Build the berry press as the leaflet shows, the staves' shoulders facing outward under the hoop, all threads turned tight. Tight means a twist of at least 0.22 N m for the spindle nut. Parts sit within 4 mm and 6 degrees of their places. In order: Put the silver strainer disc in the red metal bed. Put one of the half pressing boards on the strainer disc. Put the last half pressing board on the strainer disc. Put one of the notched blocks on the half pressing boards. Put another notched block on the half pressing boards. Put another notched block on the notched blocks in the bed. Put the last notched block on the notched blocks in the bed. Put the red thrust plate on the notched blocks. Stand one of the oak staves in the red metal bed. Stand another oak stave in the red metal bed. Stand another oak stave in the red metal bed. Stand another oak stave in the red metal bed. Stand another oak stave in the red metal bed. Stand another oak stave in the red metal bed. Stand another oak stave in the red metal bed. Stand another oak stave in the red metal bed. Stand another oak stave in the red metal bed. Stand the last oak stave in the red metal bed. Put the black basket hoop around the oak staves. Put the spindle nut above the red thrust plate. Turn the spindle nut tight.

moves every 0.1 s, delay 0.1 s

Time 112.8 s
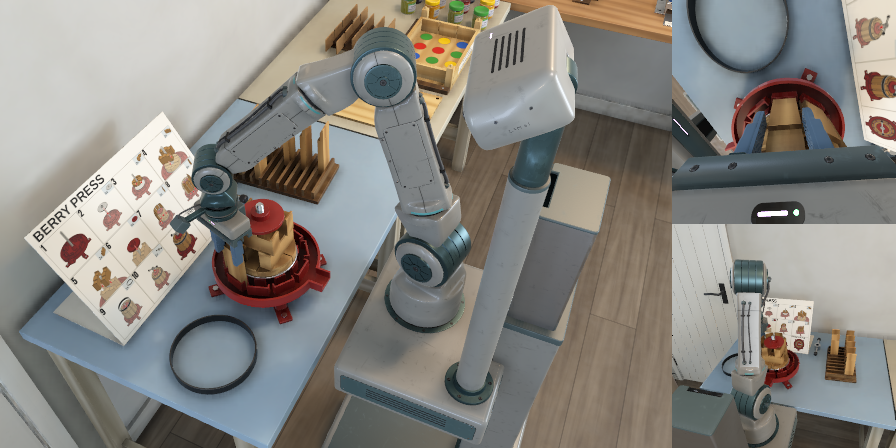C548 R445749457499600499426500567044e518640460

R491465491500504500500
R493458495500508500500
R497463512500511500500
R501475532500513500503
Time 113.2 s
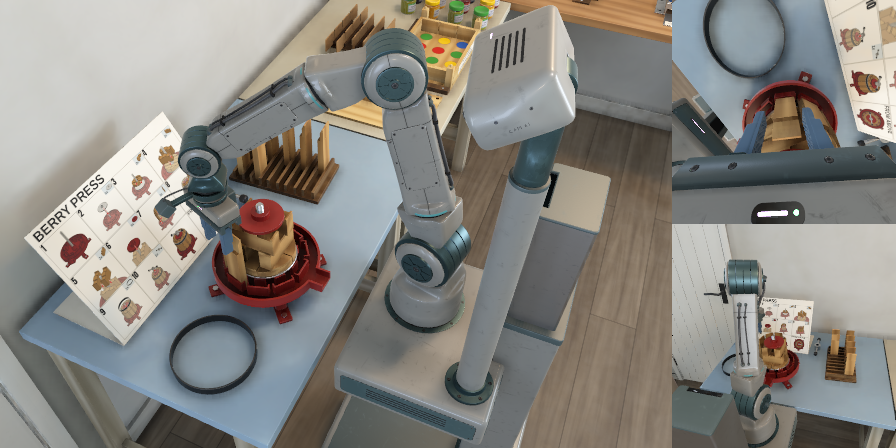C548 R442735454499600500431499572044e521639456

R503487553500517500500
R504494563500519500500
R505498568500521500500
R505501570500522500500
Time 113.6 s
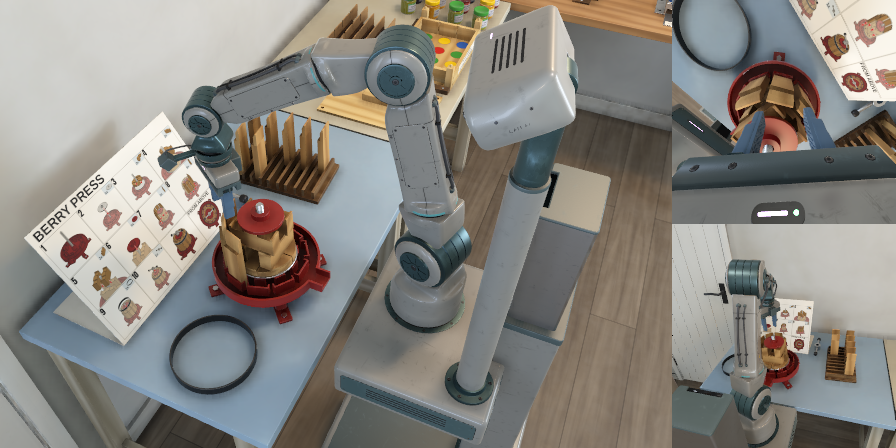C548 R443729475499600500450500587047e524638458

R505502570500523500500
R504503569500523500504
R504504569501523500500
R505504569501523499504
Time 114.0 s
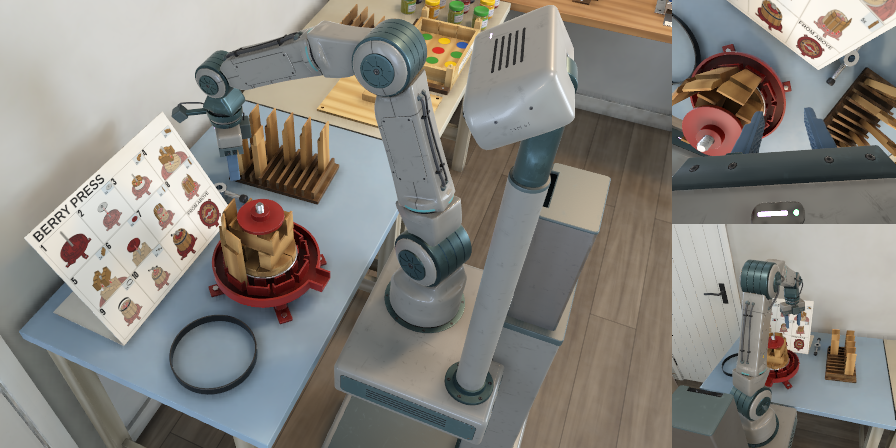C548 R444730504499600499481500598051e520641467

R505504569500522499500
R505505568500522500500
R504509568501521500500
R504512566501519500500e487523538
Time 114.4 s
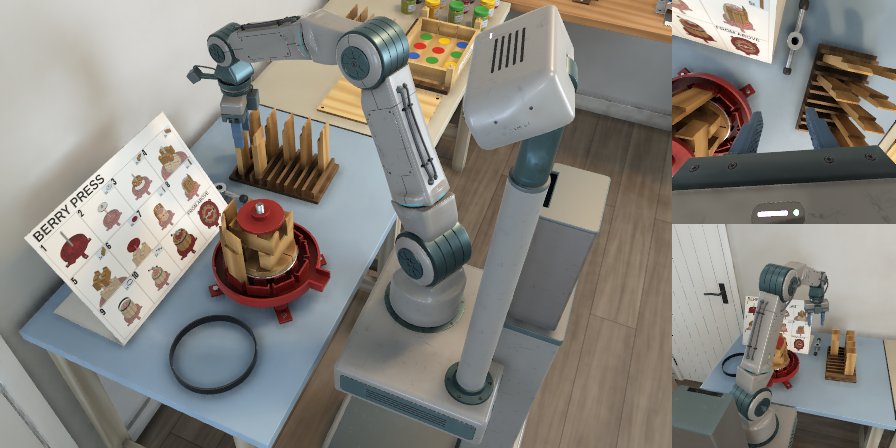C548 R446732532499600500512500599052e514647480

R503517558501516500500
R504521547501513500500
R502522528501509500500
R500519512500505501500
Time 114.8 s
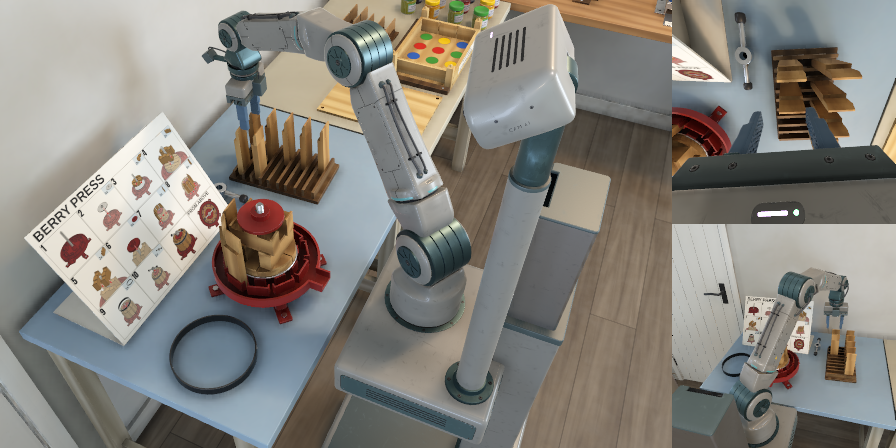C548 R447739554500600500533500594052e509656494

R500511503
hold
hold
hold
hold
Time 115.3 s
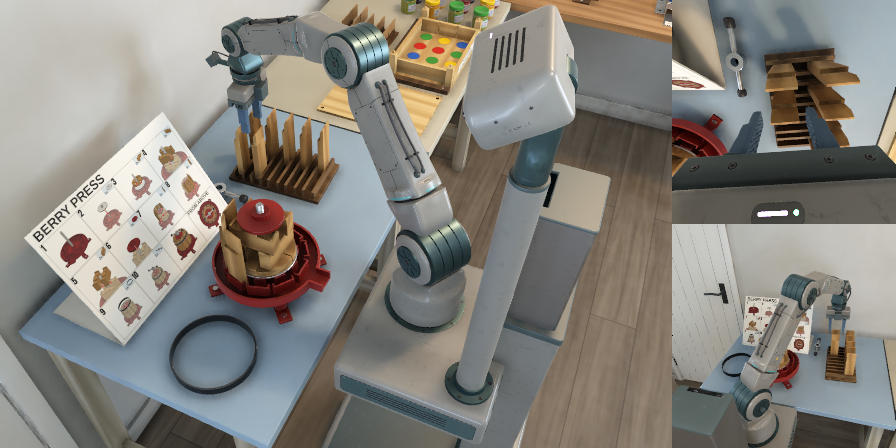C548 R447743556499600500536500593052e507659497

hold
R500510500
R500520500
R500528500
R500528500
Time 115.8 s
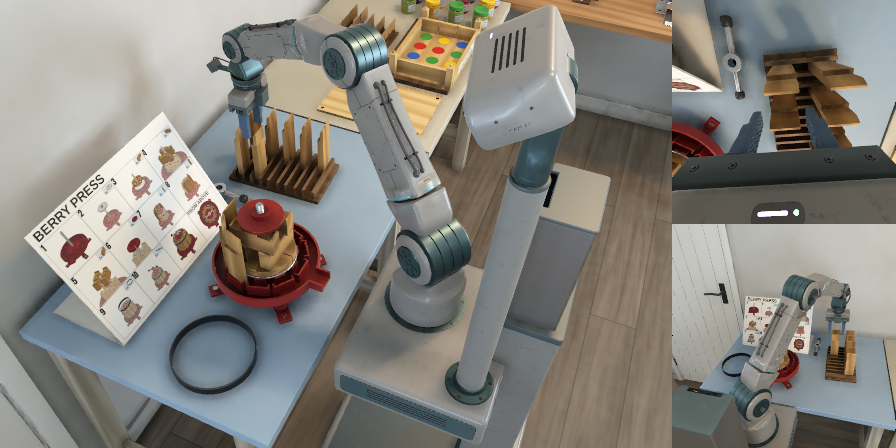C548 R447748556499600500536500593052e507660498

R500525500
R499520500
R499512500
R500506499500500500460
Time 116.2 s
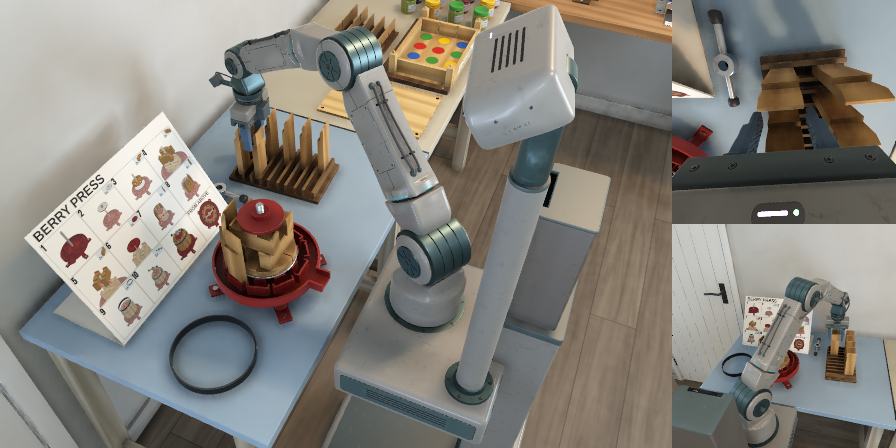C548 R447758556499600500536500593052e505663500

R500501500500500500460
R500500500500500500461
R500500500
R500498500
R500488500
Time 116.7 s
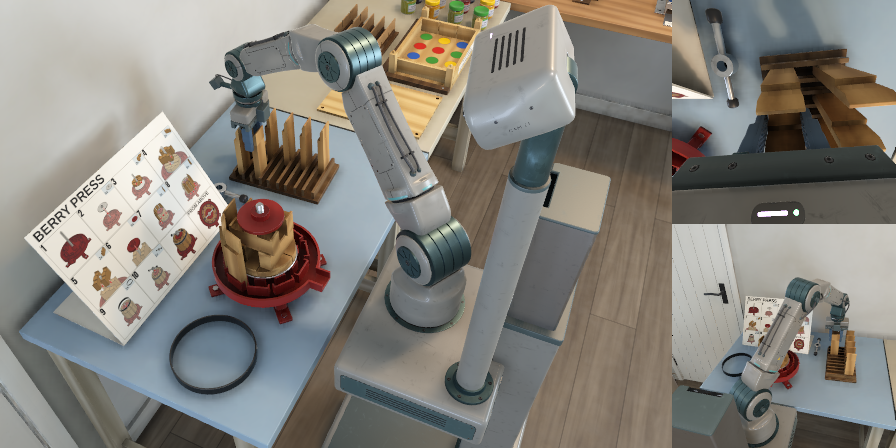C548 R447759556499600500536500593039e504663500

R500475500
R500457498501496500500
R501444495501492499500
R502436487501488499500
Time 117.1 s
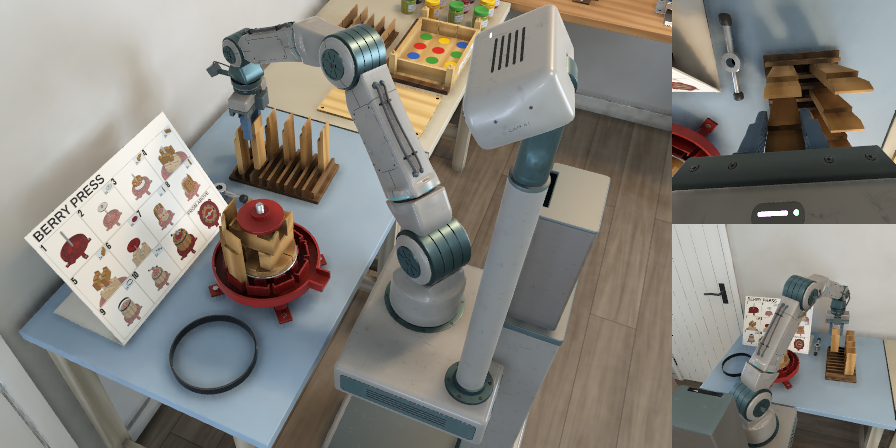C548 R447746555499600501533499595039e506660498

R502437479501484500500
R503442467501481500500
R505448457501480499500
R505457447501480499500
